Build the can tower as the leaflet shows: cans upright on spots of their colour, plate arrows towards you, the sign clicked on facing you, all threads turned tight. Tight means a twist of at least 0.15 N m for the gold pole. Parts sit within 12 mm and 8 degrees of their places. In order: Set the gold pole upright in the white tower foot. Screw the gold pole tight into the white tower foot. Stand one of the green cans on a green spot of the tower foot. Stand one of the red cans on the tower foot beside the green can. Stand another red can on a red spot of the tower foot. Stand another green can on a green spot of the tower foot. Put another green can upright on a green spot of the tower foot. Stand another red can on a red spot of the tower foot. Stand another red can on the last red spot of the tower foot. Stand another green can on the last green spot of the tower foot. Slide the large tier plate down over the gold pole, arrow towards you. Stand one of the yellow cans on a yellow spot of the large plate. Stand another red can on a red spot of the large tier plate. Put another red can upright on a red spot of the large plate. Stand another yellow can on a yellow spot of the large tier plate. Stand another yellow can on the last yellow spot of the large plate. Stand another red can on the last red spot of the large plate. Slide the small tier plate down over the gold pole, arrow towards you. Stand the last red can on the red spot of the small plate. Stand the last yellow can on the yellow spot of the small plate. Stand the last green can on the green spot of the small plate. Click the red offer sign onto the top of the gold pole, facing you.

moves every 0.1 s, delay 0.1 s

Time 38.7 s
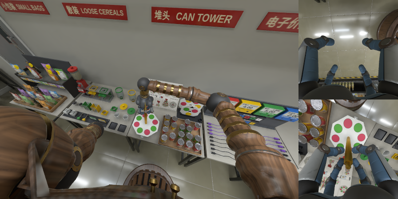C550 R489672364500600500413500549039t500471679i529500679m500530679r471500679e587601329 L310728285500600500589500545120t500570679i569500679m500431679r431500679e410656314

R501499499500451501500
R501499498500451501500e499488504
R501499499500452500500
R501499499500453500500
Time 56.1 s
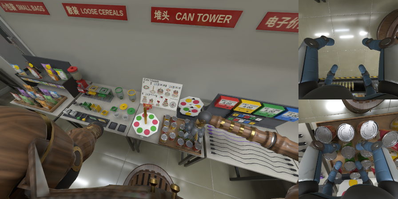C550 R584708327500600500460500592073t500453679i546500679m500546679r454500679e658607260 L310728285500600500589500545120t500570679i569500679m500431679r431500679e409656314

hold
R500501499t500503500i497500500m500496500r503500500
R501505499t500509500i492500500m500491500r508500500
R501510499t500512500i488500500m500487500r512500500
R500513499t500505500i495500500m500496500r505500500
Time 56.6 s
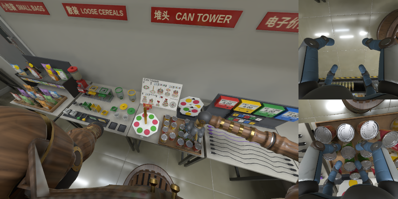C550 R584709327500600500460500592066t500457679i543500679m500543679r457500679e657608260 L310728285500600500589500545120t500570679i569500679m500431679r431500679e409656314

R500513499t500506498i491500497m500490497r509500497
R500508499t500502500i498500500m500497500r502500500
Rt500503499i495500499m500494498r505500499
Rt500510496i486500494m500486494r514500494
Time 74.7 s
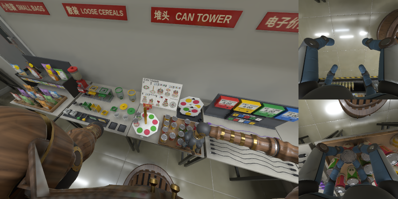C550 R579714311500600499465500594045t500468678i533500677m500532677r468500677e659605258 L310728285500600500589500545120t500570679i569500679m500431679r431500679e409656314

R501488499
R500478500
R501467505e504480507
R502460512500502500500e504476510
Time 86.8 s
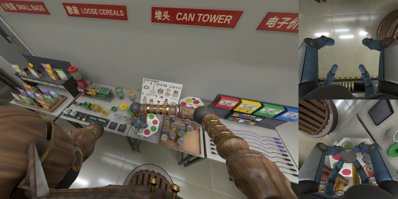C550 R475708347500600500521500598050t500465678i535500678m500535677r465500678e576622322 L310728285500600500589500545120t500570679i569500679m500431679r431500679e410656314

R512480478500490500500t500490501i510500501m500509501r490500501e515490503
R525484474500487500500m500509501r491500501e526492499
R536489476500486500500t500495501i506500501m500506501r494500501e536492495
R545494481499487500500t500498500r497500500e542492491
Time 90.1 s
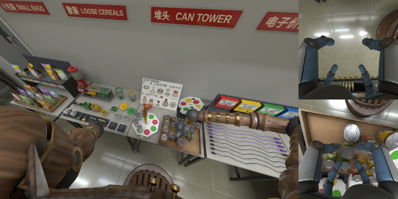C550 R567709332500600500437500578066t500457679i543500679m500543678r456500679e649594287 L310728285500600500589500545120t500570679i569500679m500431679r431500679e409656314

R501513499t500510500i489500500m500489500r512500500
R501513499t500503499i495500499m500496499r504500499
R500508499t500509496i487500495m500487495r513500495
R500503499501501500500t500516493i478500489m500479490r521500490
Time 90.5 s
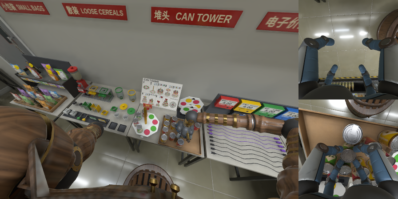C550 R567714332500600499437501578048t500466678i534500678m500534678r466500678e648597287 L310728285500600500589500545120t500570679i569500679m500431679r431500679e409656314

Rt500519491i473500486m500474487r526500487
R501500499500500500500
hold
R500498499
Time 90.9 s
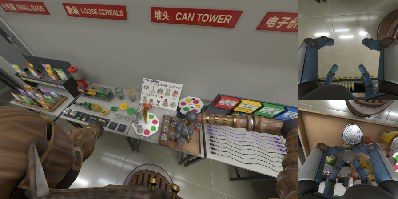C550 R567714332500600500438500578045t500468678i532500677m500533677r468501677e648597286 L310728285500600500589500545120t500570679i569500679m500431679r431500679e409656314

R500489499r524499488
R500478499e504484502
R499466501500497500500e504475505
R496458503500494500500e502471508
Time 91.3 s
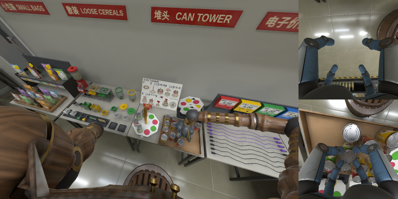C550 R567708332500600500438500578045t500468678i532500678m500533677r467501677e649594287 L310728285500600500589500545120t500570679i569500679m500431679r431500679e409656314

R489459508500489500500e496472515
R482465514500484500500e489476522
R476474519499482500500e482482528
R472483523499482500500e476488532
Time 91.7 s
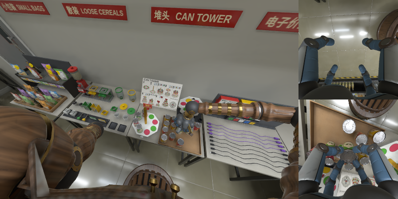C550 R559690338500600500421500562045t500468678i532500678m500533677r467500677e646580296 L310728285500600500589500545120t500570679i569500679m500431679r431500679e409656314

R467491526500483500500e471494534
R464495528501483501500e466500534
R464499529500482501500e465503532
R465502528500482501500e464504530
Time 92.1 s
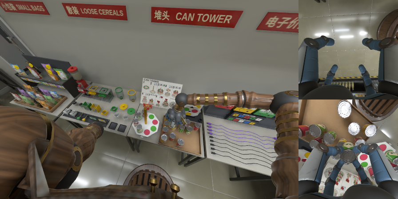C550 R544688351500600499408501538045t500468678i532500678m500533677r467501677e632579310 L310728285500600500589500545120t500570679i569500679m500431679r431500679e409656314

R465503528501482500500e463505528
R465505527501482500500e462506526
R466508527501482501500e462508523
R466511528501482501500e461510521
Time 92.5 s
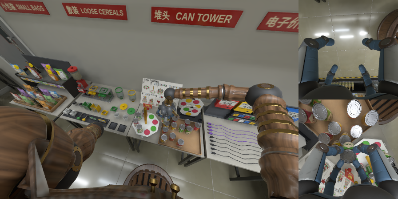C550 R530690362500600499401501515045t500468678i532500677m500533677r467501677e619581319 L310728285500600500589500545120t500570679i569500679m500431679r431500679e409656314

R467514527501483500500e459513519
R467516526501483500500e458514517
R468517525501482501500e459515514
R469519524501482501500e460516511
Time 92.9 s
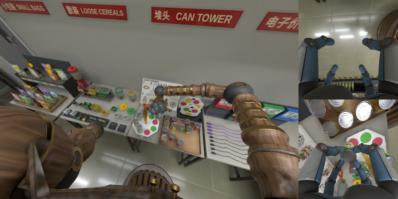C550 R513699375500600498401500484045t500468678i532500677m500533677r467500677e597587329 L310728284500600500589500545120t500570679i569500679m500431679r431500679e410656313

R473521521502484501500e461517509
R478523516502487500500e466518505
R488520509501493500500e477515502
R496516502501497500500e487513500
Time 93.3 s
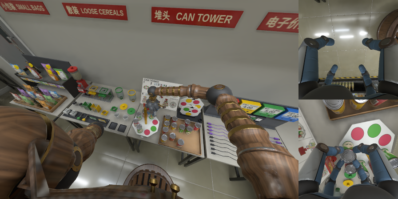C550 R503708383500600499406500465045t500468678i532500677m500533677r467500677e583594332 L310728284500600500589500545120t500570679i569500679m500431679r431500679e410656313

R501509499e496507499
Re497502500
R502502499
hold
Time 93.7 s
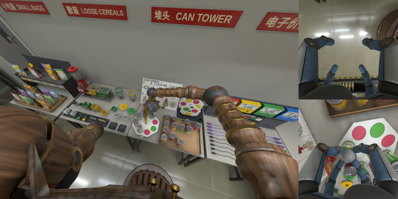C550 R503710384500600500407500464045t500468677i532500677m500533677r468501677e582595332 L310728285500600500589500545120t500570679i569500679m500431679r431500679e410656314

Rt500513494i480500491m500481492r518498492
Rt500504498i493500497m500493497r506499497
R502503499500501501500t500499500i501500500m500501500r499500500
Rt500499500i501500500m500501500r499500500
R502501498t500498500i501500500m500502500r498500500
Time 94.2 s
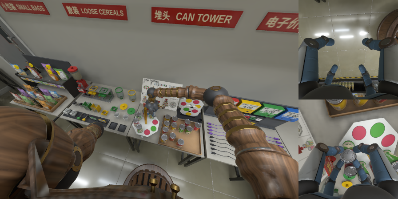C550 R503710384500600500406500465047t500467678i534499678m500534677r467500677e583595332 L310728285500600500589500545120t500570679i569500679m500431679r431500679e410656314

R502493498t500498500i502500500m500502500r498500500
R505483498t500494500i506500500m500506500r494500500
R515478494500502500500t500490501i510500501m500510501r490500501
R527479489500505500500t500491501m500509501e528484496
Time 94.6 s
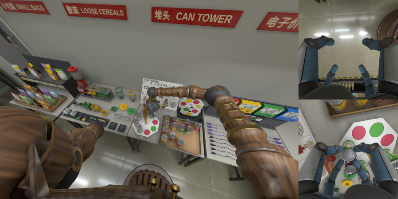C550 R505706383500600500406500465057t500462678i538500678m500538677r462501677e588592331 L310728284500600500589500545120t500570679i569500679m500431679r431500679e410656313

R536483481500507500500i506500501r494500501
R541488472500508500500
R539494464500508500500t500499500r498500501e542494484
R536498459499508500500e539493483
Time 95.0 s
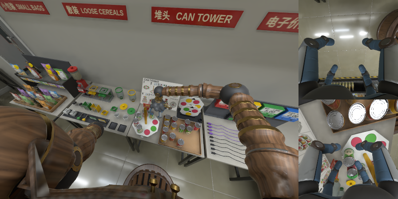C550 R520700374500600501403500476071t500455679i545500679m500546678r455500678e606586325 L310728284500600500589500545120t500570679i569500679m500431679r431500679e409656314

R533500457499508500500e536495482
R533501456499508500500e536498479
R533502455499508499500e534499478
R532502455499508499500e534499476
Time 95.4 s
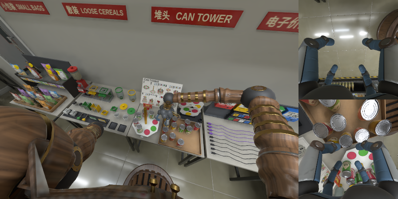C550 R535700355500600501401500488072t500454679i545500679m500546678r454501679e623584316 L310728285500600500589500545120t500570679i569500679m500431679r431500679e409656314

R532503455499508500500e532499475
R532504456499507500500
R531505456499507500500
R530507456499507500500
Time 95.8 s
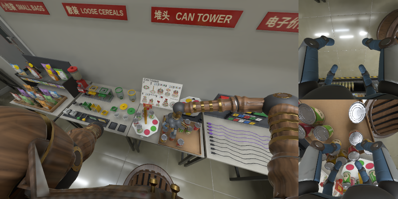C550 R548701336500600500400500499072t500454679i545500679m500546678r454501679e638584303 L310728285500600500589500545120t500570679i569500679m500431679r431500679e409656314

R529509458500506500500
R526510463500506499500
R520509472499505499500
R513507481499503500500e508501488
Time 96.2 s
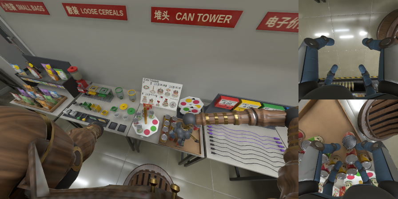C550 R560705319500600500400500509072t500454679i545500679m500546678r454501679e648587290 L310728285500600500589500545120t500570679i569500679m500431679r431500679e409656314

R506504490
hold
R501500499
hold
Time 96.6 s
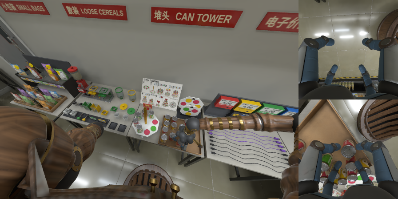C550 R562707316500600500401500511072t500454679i545500679m500546678r454501679e650587289 L310728285500600500589500545120t500570679i569500679m500431679r431500679e409656314

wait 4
R501500499
hold
hold
hold
R500506497t500505500i494500500m500496501r506499500
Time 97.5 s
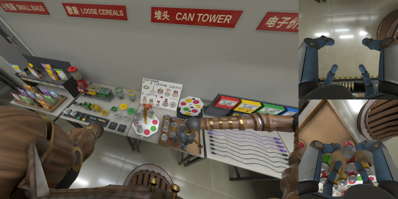C550 R562707316500600500401500511072t500454679i545500679m500546678r454501679e650587289 L310728285500600500589500545120t500570679i569500679m500431679r431500679e409656314

R500513496t500511500i488500500m500490501r512499500
R500515497t500512500i488500500m500489500r513500500
R501513498t500502500i496500499m500496499r504500499
R501508499t500507497i487500495m500487495r512500495
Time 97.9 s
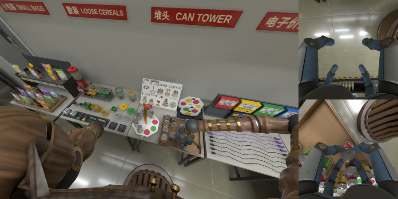C550 R562713315500600500401500511052t500465679i535500679m500537679r465500679e649590289 L310728285500600500589500545120t500570679i569500679m500431679r431500679e409656314

R500503499500501500500t500514494i479500490m500479491r521500490
Rt500520491i472500486m500473487r528500486
Rt500517492i473501486
hold
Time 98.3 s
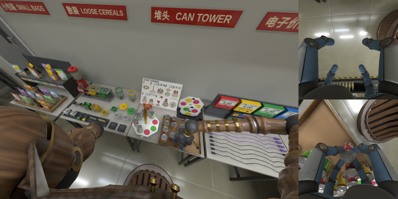C550 R562714315500600499401500512046t500467677i532500678m500532677r467500677e649592288 L310728285500600500589500545120t500570679i569500679m500431679r431500679e409656314

R501497499
R501488499
R500478498
R495471496500501500500
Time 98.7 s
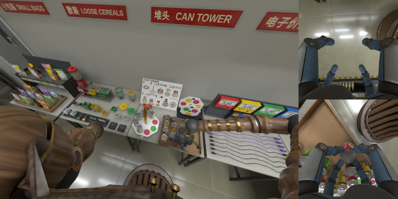C550 R562709315500600500401500512046t500467677i532500678m500532677r467500677e649589288 L310728285500600500589500545120t500570679i569500679m500431679r431500679e409656314

R487467495500505500500
R474467494500511500500e491497513
R461470494500515500500e483508521
R453476502500517500500e473518528
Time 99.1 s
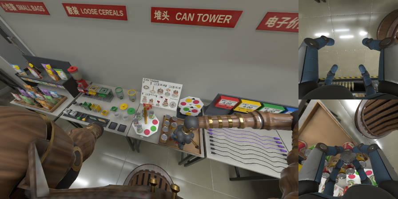C550 R554697313500600500403500523046t500467677i532500678m500532677r467500677e648586291 L310728285500600500589500545120t500570679i569500679m500431679r431500679e409656314

R451483511500518500500e466522532
R451489518500518500500e462524532
R452494521500518500500e460522531
R453498523501518500500e458520529
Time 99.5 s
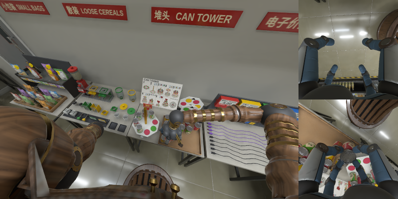C550 R532690319501600499413501549045t500467677i532500678m500532677r467500677e635595304 L310728285500600500589500545120t500570679i569500679m500431679r431500679e409656314

R453503524501517501500e457523524
R455509525501517501500e457523520
R457515526501517501500e458522517
R458520526501517501500e457522514
